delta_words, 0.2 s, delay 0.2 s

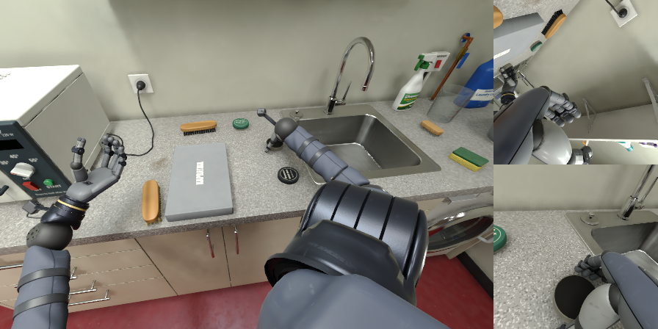R 112 548 700, -30 91 27, 57 -5 82, 88, tips 15 -4 124, 21 99 125, 4 99 125, -12 99 121, -28 99 105. L -358 312 400, 19 -86 47, -36 -50 -78, 45, tips 15 -17 124, 21 -77 126, 4 -77 125, -12 -78 122, -28 -80 109. Camera 566, 0 69 72, 100 0 0

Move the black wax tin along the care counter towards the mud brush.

R up 2 tipaway 0 close 37t500515500i500486500m500487500r499484500l500486504 L away 1 open 1t500500500i500500500r500500500l500500500
